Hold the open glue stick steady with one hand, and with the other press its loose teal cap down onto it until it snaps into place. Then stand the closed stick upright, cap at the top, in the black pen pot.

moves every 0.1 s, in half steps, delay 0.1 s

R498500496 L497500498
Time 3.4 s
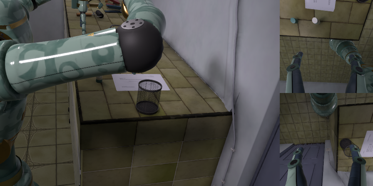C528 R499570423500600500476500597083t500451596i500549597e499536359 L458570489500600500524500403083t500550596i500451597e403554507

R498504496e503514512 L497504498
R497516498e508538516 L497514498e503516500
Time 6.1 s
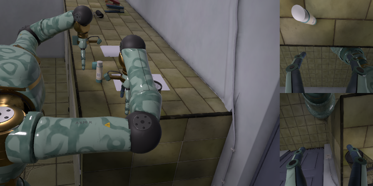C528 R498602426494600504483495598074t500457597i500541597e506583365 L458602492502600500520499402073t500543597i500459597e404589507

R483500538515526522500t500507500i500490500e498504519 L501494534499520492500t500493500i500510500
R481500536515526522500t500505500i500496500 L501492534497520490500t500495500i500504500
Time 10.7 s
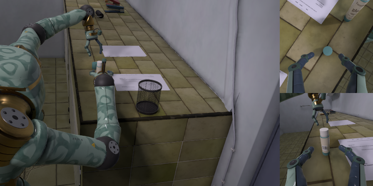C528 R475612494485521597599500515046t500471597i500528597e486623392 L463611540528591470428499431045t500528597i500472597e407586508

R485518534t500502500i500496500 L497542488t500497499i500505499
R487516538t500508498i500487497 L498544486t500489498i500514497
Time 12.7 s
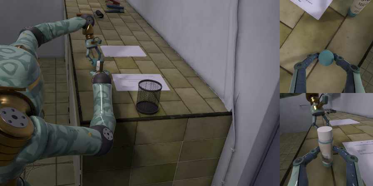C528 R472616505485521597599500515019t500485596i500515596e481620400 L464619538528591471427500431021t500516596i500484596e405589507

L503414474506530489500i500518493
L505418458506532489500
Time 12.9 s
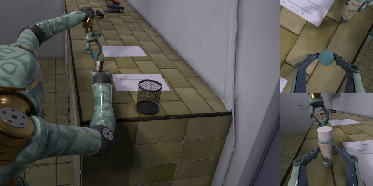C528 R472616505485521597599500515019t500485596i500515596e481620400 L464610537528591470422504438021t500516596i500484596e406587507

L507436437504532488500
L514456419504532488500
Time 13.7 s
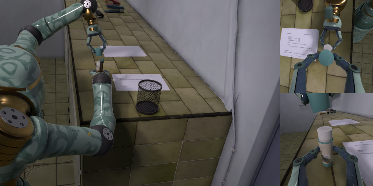C528 R472616505485521597599500515019t500485596i500515596e481620400 L470597508528589464405520476021t500516596i500484596e404589507

L499514489
L499506494t500487495i500519492
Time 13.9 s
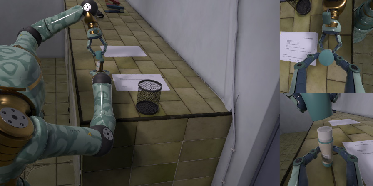C528 R472616505485521597599500515019t500485596i500515596e481620400 L470599506528589464405520477021t500516596i500484596e403589507

hold
Li500520492
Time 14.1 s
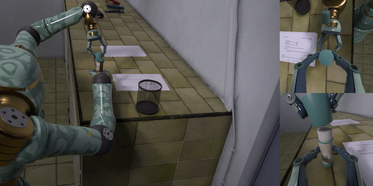C528 R472616505485521597599500515019t500485596i500515596e481620400 L470600506528589464405520476021t500516596i500484596e403589507

Lt500486495
L497500498t500486494i500521491
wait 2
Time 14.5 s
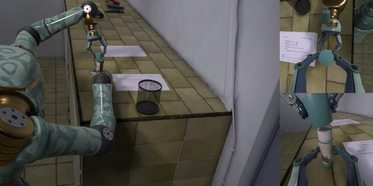C528 R472616505485521597599500515019t500485596i500515596e481620400 L470600506528589464405520476021t500516596i500484596e403589507

hold
Lt500485494i500522490
hold
L500498497
hold
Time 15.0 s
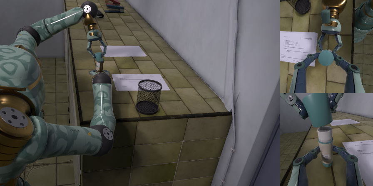C528 R472616505485521597599500515019t500485596i500515596e481620400 L470600506528589464405520476021t500515596i500484596e403589507

hold
hold
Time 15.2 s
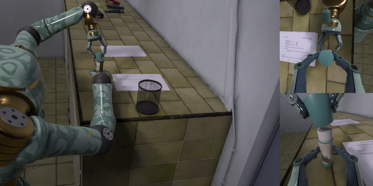C528 R472616505485521597599500515019t500485596i500515596e481620400 L470600506528589464405520476021t500515596i500484596e403589507

L497504498500500497500
L497508498501500496500
L497508498
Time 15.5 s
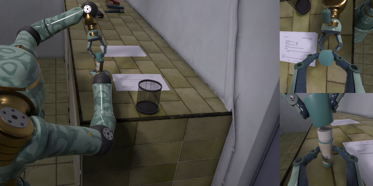C528 R472616505485521597599500515019t500485596i500515596e481620400 L470600506529589464405521476021t500515596i500484596e403590507

L498506496
L500502497
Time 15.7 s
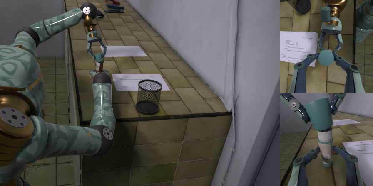C528 R472616505485521597599500515019t500485596i500515596e481620400 L470601506530589464405522477021t500515596i500484596e402590507

L502500497
L504500498497500510500
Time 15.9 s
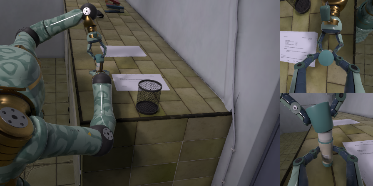C528 R472616505485521597599500515019t500485596i500515596e481620400 L470602506530589464405522476021t500515596i500484596e402590507

L507500498495500522500
L507500498496502527500
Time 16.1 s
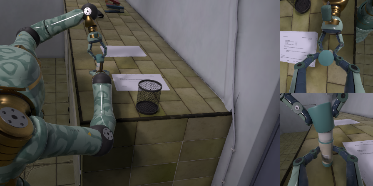C528 R472616505485521597599500515019t500485596i500515596e481620400 L471602506527589463405519476021t500515596i500484596e403589507

L502502497496502525500
Rt500517492i500473485 L500502497498500516500
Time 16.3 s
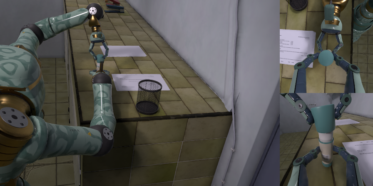C528 R472616505485521597599500515019t500485596i500515596e481620400 L472602506518591462403509477021t500515596i500484596e407586508

R495498496 L498502496
hold
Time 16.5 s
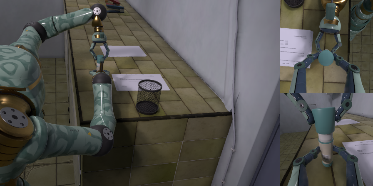C528 R472616505485521597599500515019t500485596i500515596e481620400 L472602506512591461403502477021t500515596i500484596e409584508

hold
hold
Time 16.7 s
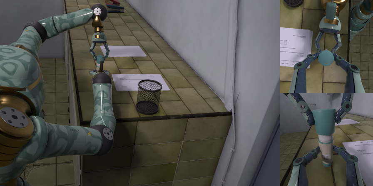C528 R472616505485521597599500515019t500485596i500515596e481620400 L472603506511591461403502477021t500515596i500484596e409584508

L497506498t500478489i500531481
R497498495 L497514498t500472483i500537471
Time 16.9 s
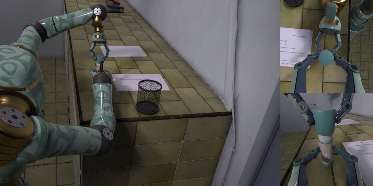C528 R472616505485521597599500515019t500485596i500515596e481620400 L472603506511591461403502477020t500515596i500484596e409584508

L498516496t500472482i500538470
L498514496
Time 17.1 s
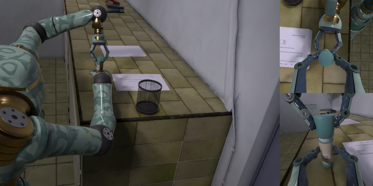C528 R472616505485521597599500515019t500485596i500515596e481620400 L472605506511591461403502477019t500515596i500485596e408585508

L497512498
L497510498t500473483
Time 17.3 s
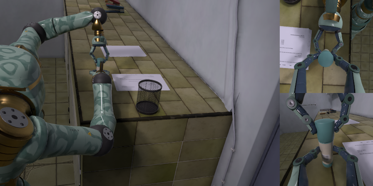C528 R472616505485521597599500515019t500485596i500515596e481620400 L472606506511591461403502477019t500514595i500484596e408586508

L498512496
L498512496
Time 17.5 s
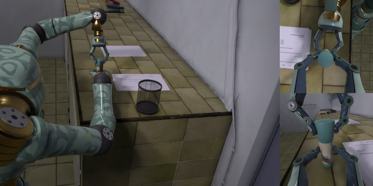C528 R472616505485521597599500515019t500485596i500515596e481620400 L472607506512591461403502477019t500514595i500484596e408586508

hold
hold
L497502498
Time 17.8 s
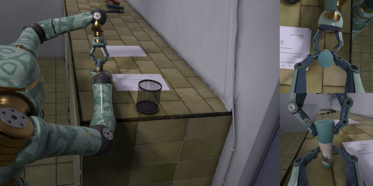C528 R472616505485521597599500515019t500485596i500515596e481620401 L472607506512591461403502477019t500514595i500484596e408586508

L497494498
L498492496
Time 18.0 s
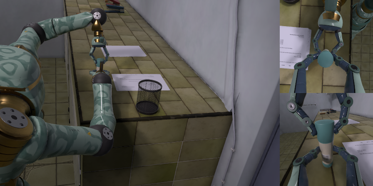C528 R472616505485521597599500515019t500485596i500515596e481620401 L471606506512591461403502477019t500514595i500484596e408586508

L498490496
hold
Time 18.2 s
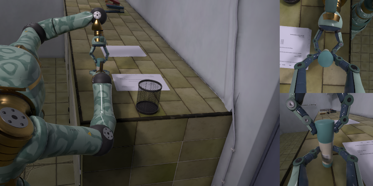C528 R472616505485521597599500515019t500485596i500515596e481620401 L472606506511591461403502476019t500514595i500484596e408586508

hold
hold
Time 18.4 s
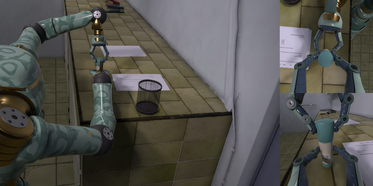C528 R472616505485521597599500515019t500485596i500515596e481620401 L472605506511591461403502477019t500514595i500484596e408586508

Rt500509497i500485494
Rt500501500i500499500
Rt500498500i500502500
Rt500497500i500503500
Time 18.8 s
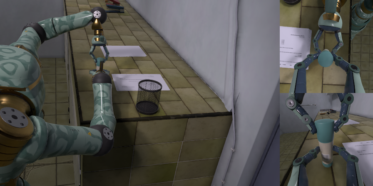C528 R472616505485521597599500515021t500484596i500516597e481620400 L472605506511591461403502477019t500514595i500484596e408586508

hold
hold
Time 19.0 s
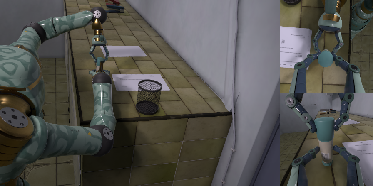C528 R472616505485521597599500515025t500482596i500518597e481620400 L472605506511591461403502477019t500514595i500484596e408585508

Rt500499500i500502500
Rt500498500
R498494480t500488500i500511500 L498484496
R503488454 L498460496
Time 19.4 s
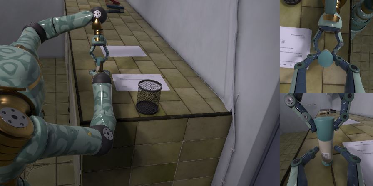C528 R472616505485521597599500515028t500481596i500519597e481620400 L472605506511591461403502477019t500514595i500484596e408585508

R509482428 L499434494
R510474413t500497500i500504500 L501412493
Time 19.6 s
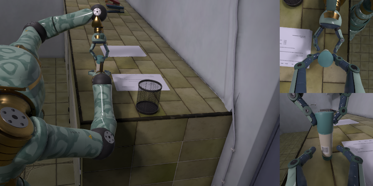C528 R473615501485521597599500515043t500473596i500526597e483622397 L472602506511591461403502476019t500514595i500484596e409584508

R508470417 L511400483
R505472433e528498456 L525402469
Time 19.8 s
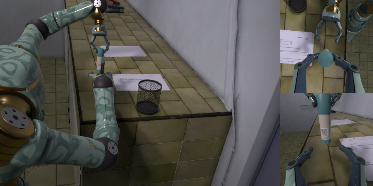C528 R474613492485521597599500515048t500470596i500529597e486624390 L472593506511591461403502477019t500514595i500484596e411580508

R504480457 L544420451503500500500e560444489
R501490480 L561446436e565450486
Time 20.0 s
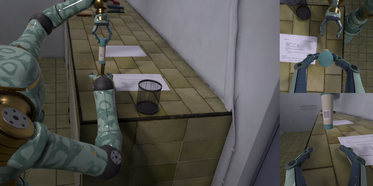C528 R475610485485521597599500515049t500470596i500530597e489625385 L475582503511591461403502476019t500514595i500484596e416574507

L573472425e568456482
L575488419502500501500e566462478
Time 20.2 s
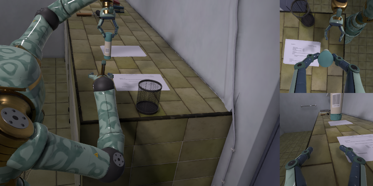C528 R475609483485521597599500515049t500470596i500530597e490625383 L481576497511592462403502477019t500514595i500484596e422569506

L576496417503500500500e568468475
L576500420
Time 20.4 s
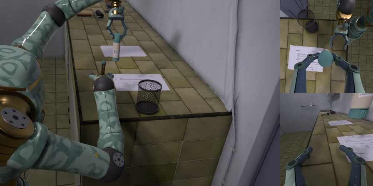C528 R475609483485521597599500515049t500470596i500530597e490625383 L490574489511592462403502477019t500514595i500484596e429564503

L576500420
L575500419503500500500
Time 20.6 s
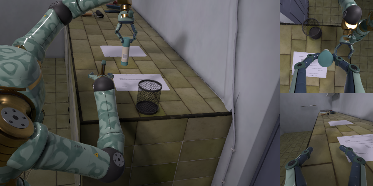C528 R475609483485521597599500515049t500470596i500530597e490624383 L498574481511592463403502477019t500514595i500484596e436561500

L572502422
L565502432
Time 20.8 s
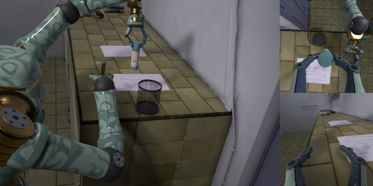C528 R475609483485521597599500515049t500470596i500530597e490625383 L506574472511593464403502477019t500514595i500484596e443558496

L548506446
L529514464
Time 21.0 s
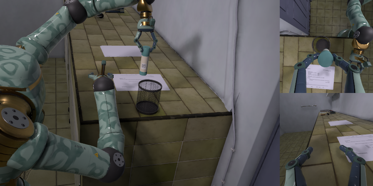C528 R475609483485521597599500515049t500470596i500530597e490625383 L514575465511593464403503477019t500514595i500484596e450555491

L513516480
L505510491
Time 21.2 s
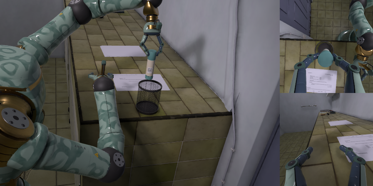C528 R475609483485521597599500515049t500470596i500530597e490625383 L518576461511593464403503477019t500514595i500484596e454555488

hold
hold
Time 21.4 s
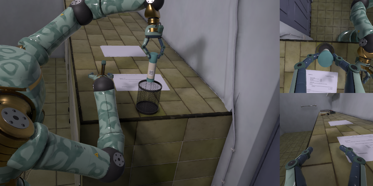C528 R475609483485521597599500515049t500470596i500530597e490625383 L519577460511593464403503477019t500514595i500484596e454555488

Lt500474484i500538470
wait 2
L498516499
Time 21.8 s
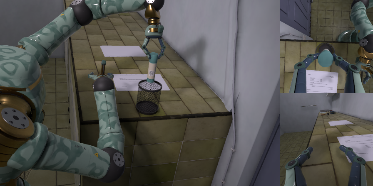C528 R475609483485521597599500515049t500470596i500530597e490624383 L519577460511593464403503477019t500514595i500484596e454556488

L500536500
L500556503e506534515
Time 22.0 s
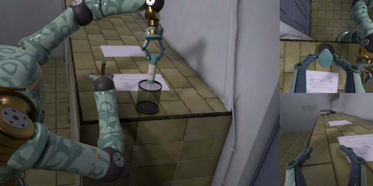C528 R475609483485521597599500515049t500470596i500530597e490624383 L519580460511593464403503477019t500514595i500484596e454556489

L499566502e508536516
L498572499499498502500e506536515
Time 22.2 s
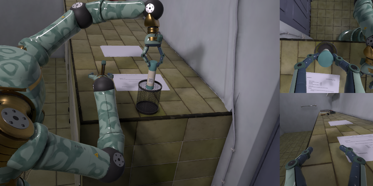C528 R475609483485521597599500515049t500470596i500530597e490625383 L519586461511593464403503477019t500514595i500484596e454559490

L498570496e506532512
L497562498500500500500e505528509
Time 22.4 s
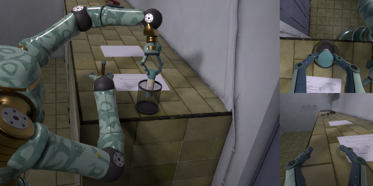C528 R475609483485521597599500515049t500470596i500530597e490625383 L519594461511593464403502476019t500514595i500484596e454562492

L497550498e506520505
L497536498e506514502
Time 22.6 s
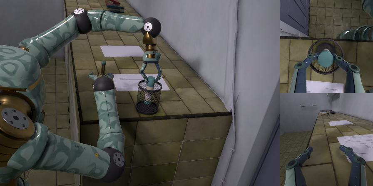C528 R475609483485521597599500515049t500470596i500530597e490625383 L519601461511593464403502476019t500514595i500484596e454565493

L497524498e506506499
hold
